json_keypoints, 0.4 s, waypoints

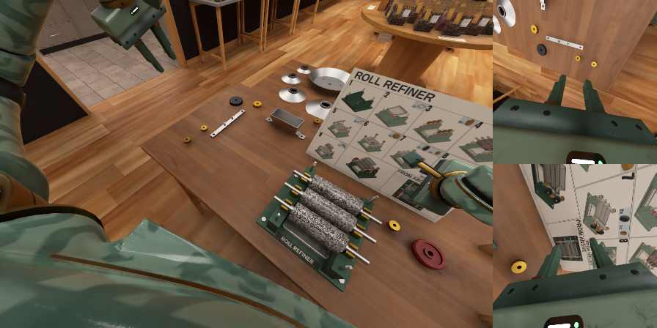R 527 -307 932, 64 -18 -75, 72 -20 66, 55. L 463 378 1144, 35 0 -93, -90 26 -34, 34. Base. Camera 151 29 1320, 53 23 -82, 40 -92 0
{"right": {"points": [451.1, -284.8, 1022.1, 500.4, -299.5, 907.5, 554.3, -314.2, 956.8]}, "left": {"points": [420.7, 378.3, 1256.3, 439.1, 385.1, 1134.9, 487.4, 371.0, 1153.3]}, "base": [0.0, 0.0, 0.000]}

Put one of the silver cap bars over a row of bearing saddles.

{"right": {"points": [450.2, -284.7, 1022.5, 499.6, -299.4, 907.9, 553.5, -314.1, 957.4]}, "left": {"points": [419.8, 378.4, 1256.5, 438.3, 385.3, 1135.2, 486.6, 371.2, 1153.6]}, "base": [9.0, 3.3, 0.000]}
